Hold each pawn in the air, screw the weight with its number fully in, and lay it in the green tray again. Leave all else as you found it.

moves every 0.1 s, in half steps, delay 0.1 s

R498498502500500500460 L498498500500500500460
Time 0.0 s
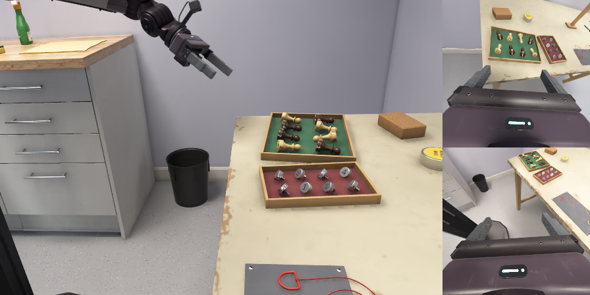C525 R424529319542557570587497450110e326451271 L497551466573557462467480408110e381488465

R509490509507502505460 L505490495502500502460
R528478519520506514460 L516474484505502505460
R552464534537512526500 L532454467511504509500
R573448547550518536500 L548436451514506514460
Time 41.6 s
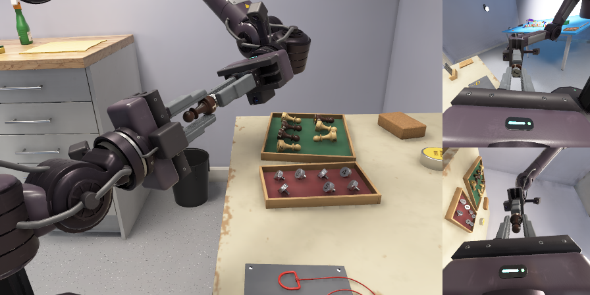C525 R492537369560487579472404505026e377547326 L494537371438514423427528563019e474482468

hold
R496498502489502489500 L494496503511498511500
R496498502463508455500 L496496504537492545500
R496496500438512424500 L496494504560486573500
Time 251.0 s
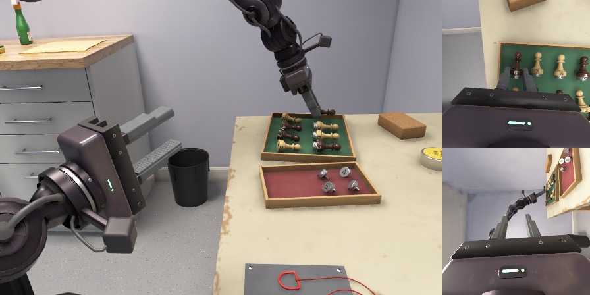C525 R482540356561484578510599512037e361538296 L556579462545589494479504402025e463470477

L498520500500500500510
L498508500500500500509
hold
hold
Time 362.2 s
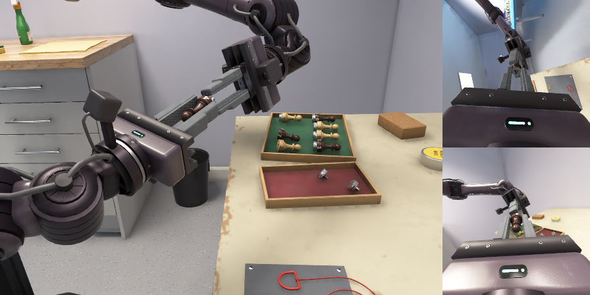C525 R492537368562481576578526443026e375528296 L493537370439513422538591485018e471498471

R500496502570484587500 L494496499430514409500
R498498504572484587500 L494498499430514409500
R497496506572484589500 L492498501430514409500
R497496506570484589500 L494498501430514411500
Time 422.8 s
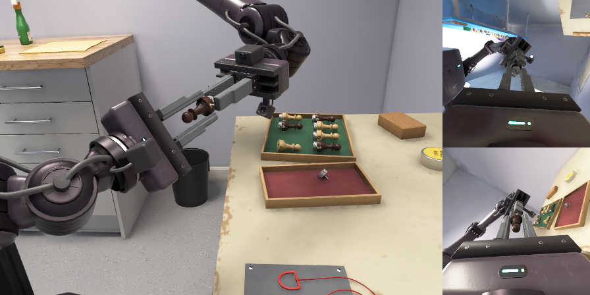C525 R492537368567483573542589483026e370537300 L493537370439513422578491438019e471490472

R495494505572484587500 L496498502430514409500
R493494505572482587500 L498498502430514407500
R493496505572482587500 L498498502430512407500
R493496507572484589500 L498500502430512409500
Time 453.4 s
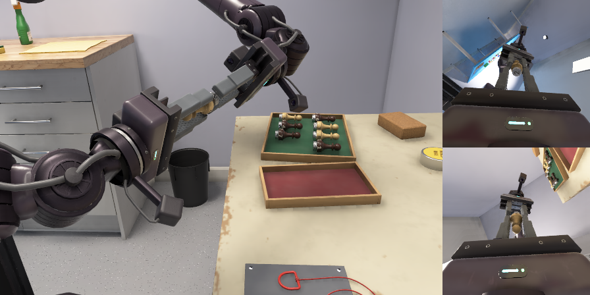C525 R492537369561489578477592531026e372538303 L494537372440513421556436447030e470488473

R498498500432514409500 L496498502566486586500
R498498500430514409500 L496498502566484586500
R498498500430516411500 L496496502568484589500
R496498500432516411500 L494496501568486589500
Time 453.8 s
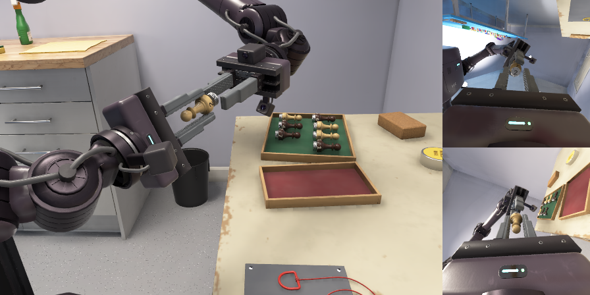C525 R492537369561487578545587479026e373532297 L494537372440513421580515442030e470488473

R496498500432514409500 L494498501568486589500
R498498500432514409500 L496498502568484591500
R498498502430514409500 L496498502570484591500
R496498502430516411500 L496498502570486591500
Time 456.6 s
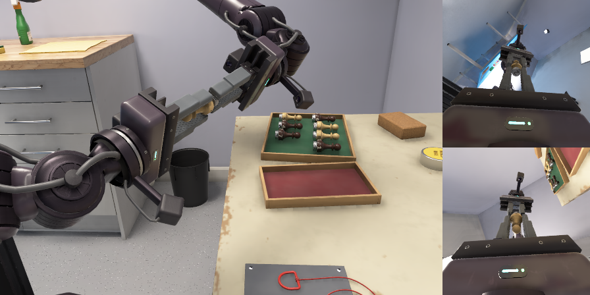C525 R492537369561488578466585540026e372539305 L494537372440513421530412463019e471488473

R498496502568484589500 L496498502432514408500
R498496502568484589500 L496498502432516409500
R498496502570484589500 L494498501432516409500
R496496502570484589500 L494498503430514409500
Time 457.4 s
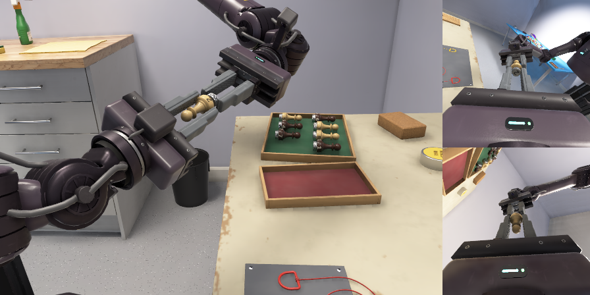C525 R492537369560488579436434538026e375546320 L494537371440513421422471555019e471487473

R498498502549488560500 L494498501453512436500
R496496502519496524500 L494498503481504474500
R496496502
hold
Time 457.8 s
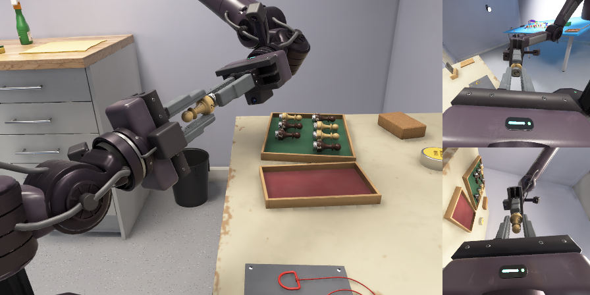C525 R492537369560487579472404505026e376547326 L494537371440513421426528561019e471487472

L494498501502500500512
hold
hold
hold
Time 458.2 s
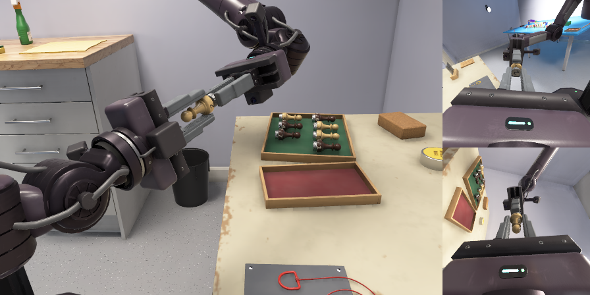C525 R492537369560487579472404506026e376547326 L494537371439513421426528562022e471487472

hold
R496500500479504473500 L494496503521494527500
R496500500451510436500 L496496504549488564500
R496498500434514414500 L496496504564486586500
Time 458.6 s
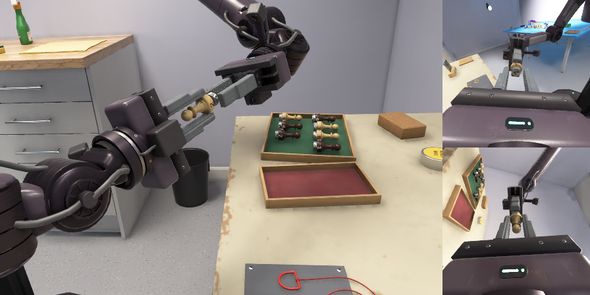C525 R492537369560487579464408512026e376547325 L494537371440513421423518562031e471487472

R496496500430514411500 L496496504568486591500
R496498500430514411500 L494496503570484591500
R496498500430514409500 L494496501570484589500
R496498500430516409500 L494496501568486589500
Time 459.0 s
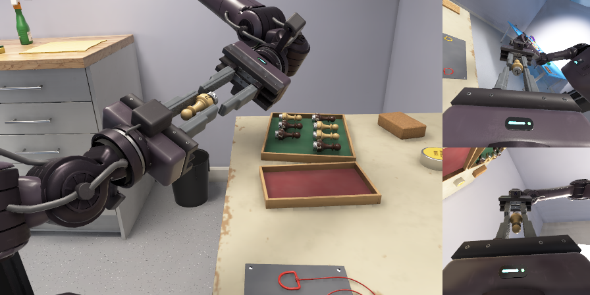C525 R492537369559488580422466553026e374545317 L494537371440513421433438541031e471487473

R498496502432516411500 L496498502568484591500
R498498500432514411500 L496498504570484591500
R496498500430516411500 L494496503570486591500
R496498500430516409500 L494496501570484591500
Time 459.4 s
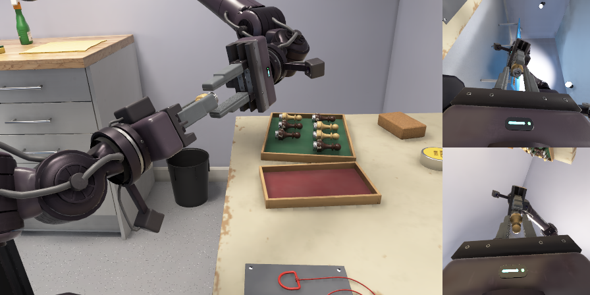C525 R492537369560489579435550557026e372542309 L494537371440513421491401491031e471488473

R496498502432514409500 L494496501568484589500
R496498502432514409500 L496496504568484589500
R496498500430516409500 L496498502570486591500
R496498500430516409500 L494498501570486591500
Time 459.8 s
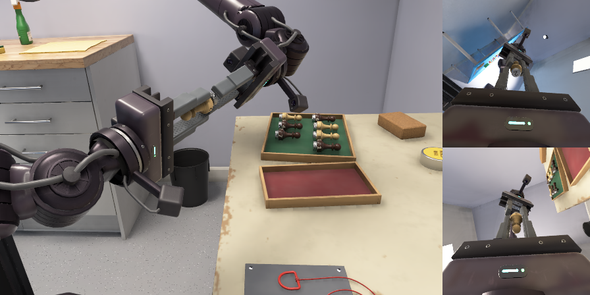C525 R492537369562488578495598519026e372537302 L494537371440513421555435447031e470487473

R498498500432516411500 L494496501568484591500
R498498500432514409500 L496496504570484591500
R496498500430514409500 L496496504570486591500
R498498500430516409500 L494498501570486591500
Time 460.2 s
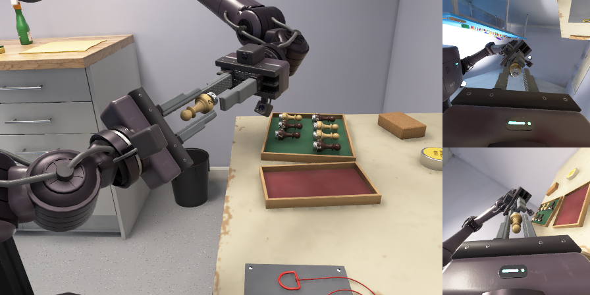C525 R492537369562486577558574467026e373531297 L494537371440513421580517442031e471488473

R498498500432516409500 L494498501570484591500
R496498500432514411500 L494496501568484589500
R496498500432514411500 L496496502568486589500
R498498500430514409500 L494498501568486591500
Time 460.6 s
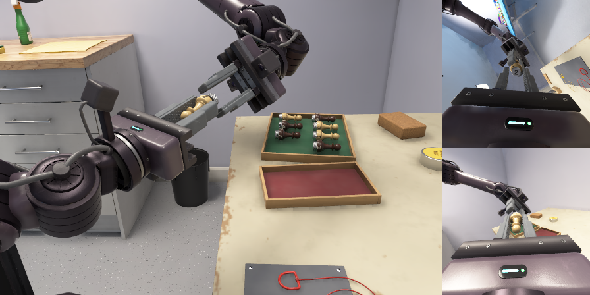C525 R492537369561485578578497438026e376524294 L494537371440513421546586479031e470488473

R498498500432516411500 L496498502568484591482
R498496502453510438500 L496496504549488562500
R496498502481504474500 L494496503519496524500
L494498501504500504500
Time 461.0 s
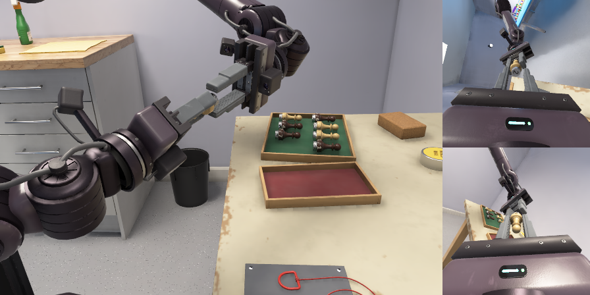C525 R492537369560485579549429450026e380517293 L494537371440513421487596526031e470488473

hold
hold
hold
R498496500521496529500 L496498502479504473500
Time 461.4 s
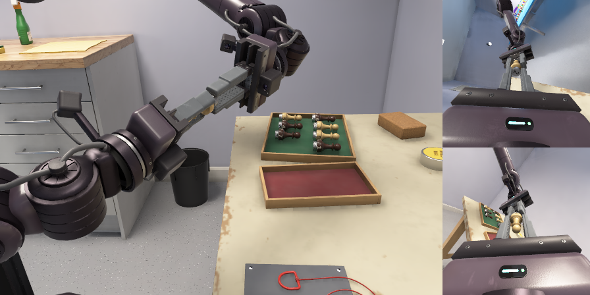C525 R492537369560485579547427451026e380517293 L494537371440513421485595527018e471488473

R498496500551490564500 L494498501449510434500
R496498500567486584500 L494498501436514414500
R496496502570486589500 L492496501432516409500
R496496502568486589500 L494498501432516409500
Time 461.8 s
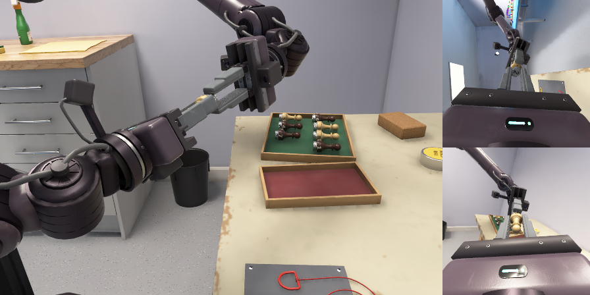C525 R492537369560485578573470438026e377522293 L494537371440513421526596496018e471488473

R496498502570484589500 L494498499430514409500
R496498502570484589500 L494498499430514409500
R498496502570486589500 L494496501430514407500
R496496504570486589500 L494498501432514408500
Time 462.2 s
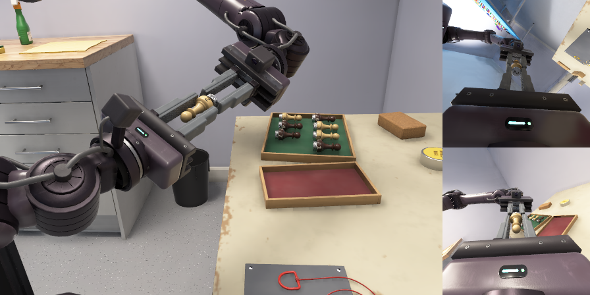C525 R492537369562486578570554454026e373529296 L494537371439512421574544450018e471488473

R496496502570486589500 L494498499432514409500
R498496502568486589500 L496498500430514409500
R498496502568484589500 L496498500430514409500
R498498502570484589500 L496498502430514407500
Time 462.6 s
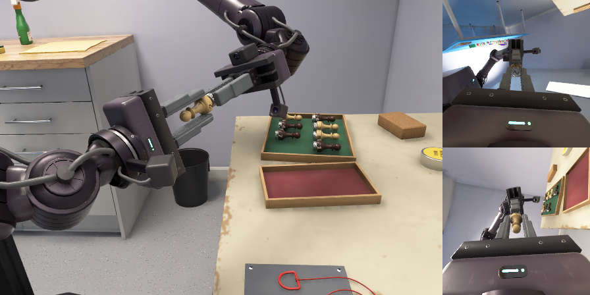C525 R492537369562488577517599502026e371536300 L493537371439513422569459440018e471488473

R498496502570486589500 L496498502432514409500
R496496502570486589500 L494498501432514409500
R496496502570484589500 L494498501430514409500
R498496502570484589500 L494498501430514409500
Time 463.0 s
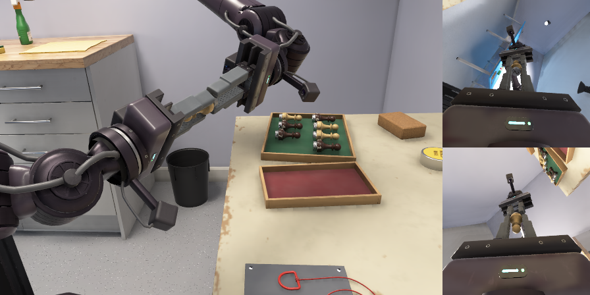C525 R492537369562489578451572549026e371541307 L494537371439513422514404474018e471488472

R498496502570484589500 L496498502432514408500
R498498502570484589500 L494498501432514408500
R496496502570484589500 L494498501432514409500
R496496502568486589500 L494498501432514409500
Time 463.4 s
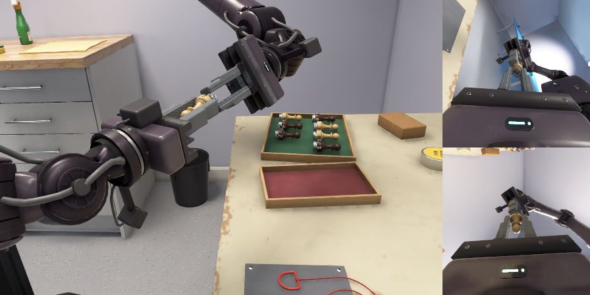C525 R492537369560489579420493559026e374544314 L494537371440513421448419527018e471487472

R498498502570486589500 L494498503430514407500
R498498502570486589500e512500520 L494498503432514408500e500506502
R498498502568486589500e517500530 L494498501434514410500
R498496500547490562500 L494496499446512429500
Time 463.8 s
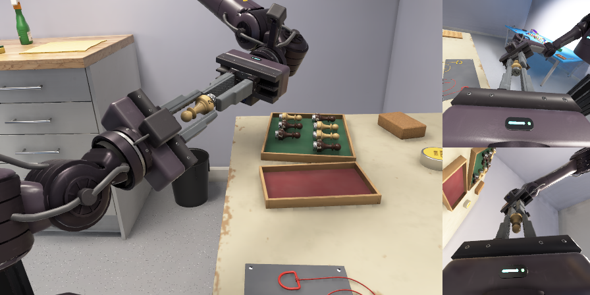C525 R492537369559488580447419526026e376546321 L494537371440513421420488559018e471487473

R496500502521496525500 L494498501477506471500
L494498501
hold
L494496501500500500512
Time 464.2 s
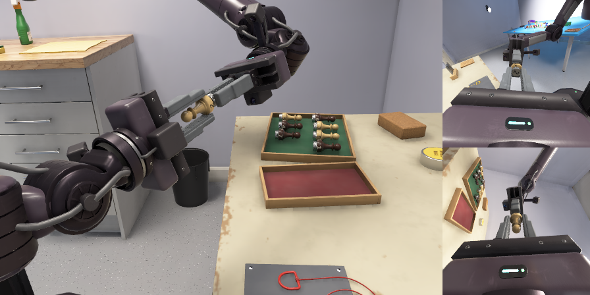C525 R492537369559486580471404505026e377547325 L494537371440513421426528561018e471488473

hold
hold
R498498502
hold
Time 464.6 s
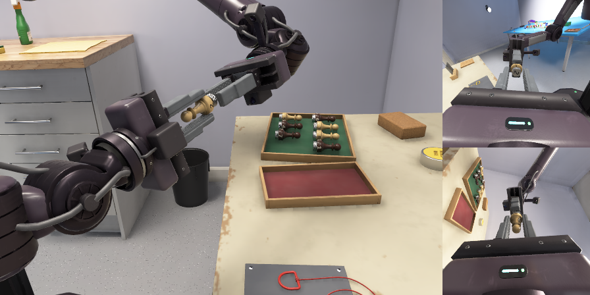C525 R492537369559486580471404505026e377547325 L493537371439513421426528561030e471488473

R498496500479504473500 L494498503521494527500
R496496500449510436500 L496498504551488564500
R496498498433514416500 L496496504565486584500
R496500498432516411500 L496496502568486589500
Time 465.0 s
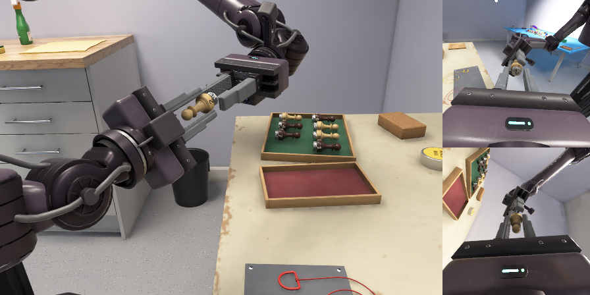C525 R492537369559488580444422529026e376546323 L494537371440513421420488559030e471487473

R496498500430514409500 L496498502570484591500
R496498502430514409500 L496496502570484591500
R496496502430516409500 L494496503568484591500
R496496502432516409500 L494498503568484591500
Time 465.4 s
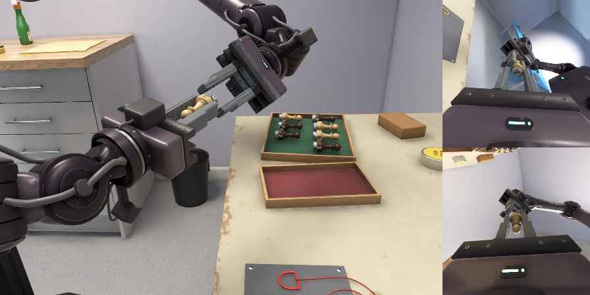C525 R492537369560489580420498560026e374544314 L494536371440513421451416524030e471488473

R496498500432514411500 L496498502570486591500
R496500500430514411500 L496496500570486591500
R498498500430516409500 L496496502570484589500
R498498500432516409500 L494498503570484589500
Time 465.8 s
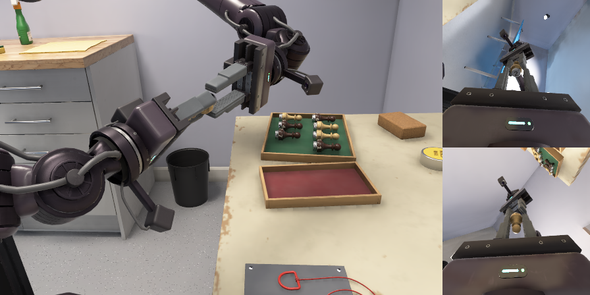C525 R492537369561489578454575546026e372541307 L494537371439513421517406471030e471488473

R496496500432514409500 L494498503568484591500
R496498500430516409500 L494496501568484591500
R496498500430516409500 L496496502570486591500
R496498500432516411500 L496498502570486591500
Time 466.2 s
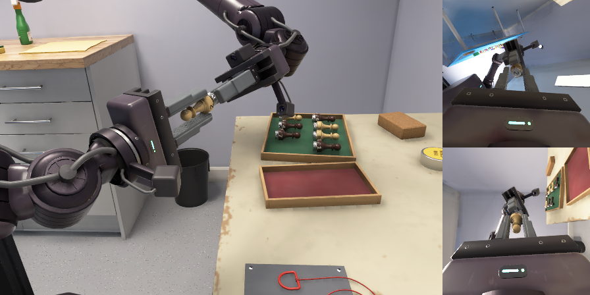C525 R492537369562488577521598499026e371536301 L493537371440513421571464440030e470488473

R498498500432514411500 L496498502568484589500
R498498502430514409500 L494498501568484589500
R498498500430514409500 L494496501568486591500
R496498500432514409500 L496496502570486591500
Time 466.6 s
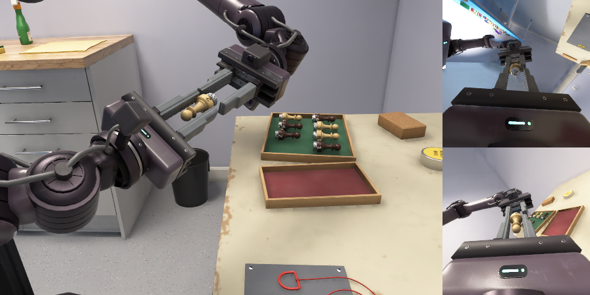C525 R492537369562486577572549451026e373530296 L493537371440513421574548452030e470488473

R496498500432516409500 L496498502570486591500
R498498500432516409500 L494498501570484591500
R498498500430514411500 L494498503570484591500
R496498502432514411500 L496496502568484589482
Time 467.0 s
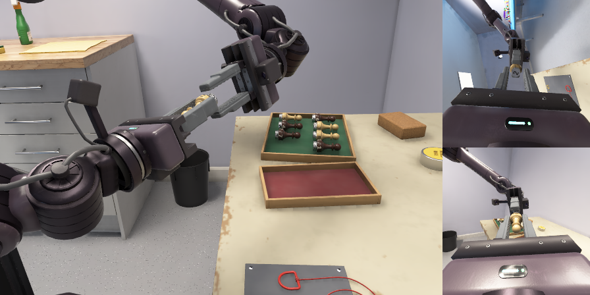C525 R492537369560485578571465439026e377523293 L493537371440513421522598499030e471488473

R496498502453510438500 L496496502547490562500
R498498500481504476500 L496498502519496524500
hold
L494496501500500500500
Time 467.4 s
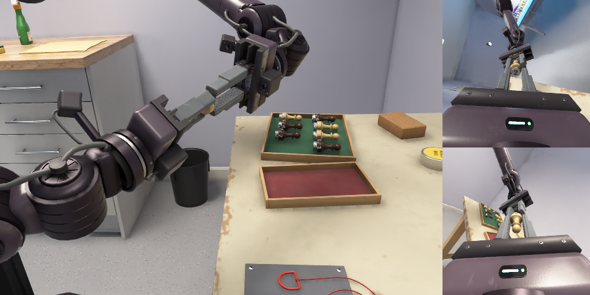C525 R492537369559485579547427451026e380517293 L494537371440513421485595527019e470488473

L494498501
L494498501498500498500
R496498500521496527500 L494498501479504471500
R496498502551490564500 L494498501451512436500
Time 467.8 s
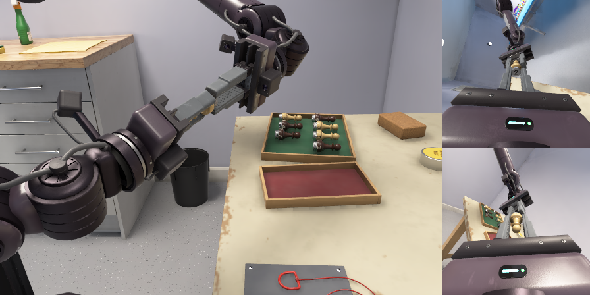C525 R492537369559485579550429450026e380517293 L494537371440513421489596525019e470488473

R496498500567488584500 L494498499435514416500
R498496500570486589500 L494496499430514409500
R498496502570484589500 L494496501430516409500
R496498502570486589500 L494498499432516409500
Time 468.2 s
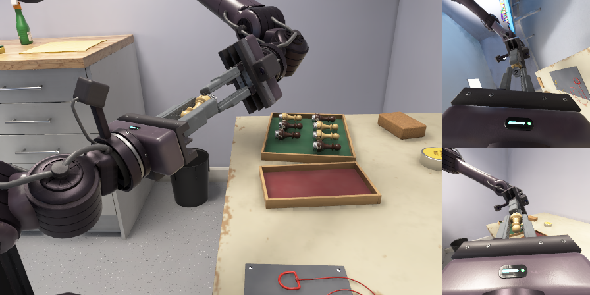C525 R492537369561485578579502439026e376524294 L493537371440513421549584476019e470488473

R496498502570486589500 L494498499432514409500
R496498502570484589500 L494498499430514409500
R498496502568484589500 L494496499430514407500
R498498504568486589500 L494498501430514407500
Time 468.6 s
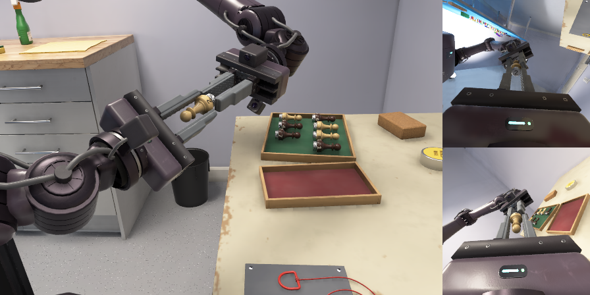C525 R492537369562486577555578470026e373531297 L493537371439513421580513441019e471488473

R498498504570486591500 L496498502432514409500
R498496502570486591500 L494498499432514409500
R498496502570486589500 L494498499430514409500
R498496502570486589500 L494498499430516409500
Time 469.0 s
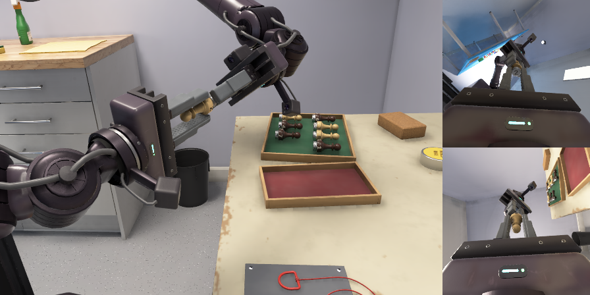C525 R492537369562489577490597522026e371537302 L493537371440513421553432449019e471488473

R498496502570484589500 L496498500432516408500
R498496502570484589500 L494498501432514409500
R498496504568484589500 L494498501432514409500
R498496504568484589500 L494498501430514409500
